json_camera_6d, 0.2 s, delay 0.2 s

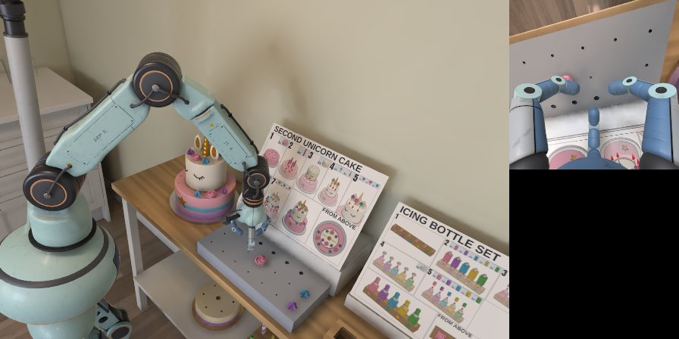R -17 213 1122, -8 82 57, -6 -58 81, 46, tips 0 -31 133, 27 15 133, -27 15 133. Base. Camera 845, 8 -84 -54
{"arm": {"position": [-0.017, 0.213, 1.122], "rotation": [-0.995, -0.032, -0.097, -0.061, -0.578, 0.814], "gripper": 0.046, "thumb": [0.000, -0.031, 0.133], "index": [0.027, 0.015, 0.133], "middle": [-0.027, 0.015, 0.133]}, "base": [0.000, 0.000, 0.000]}

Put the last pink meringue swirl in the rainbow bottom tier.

{"arm": {"position": [0.023, 0.257, 1.099], "rotation": [-0.990, -0.011, -0.138, -0.109, -0.546, 0.831], "gripper": 0.046, "thumb": [0.000, -0.031, 0.133], "index": [0.027, 0.015, 0.133], "middle": [-0.027, 0.015, 0.133]}, "base": [0.000, 0.000, 0.000]}
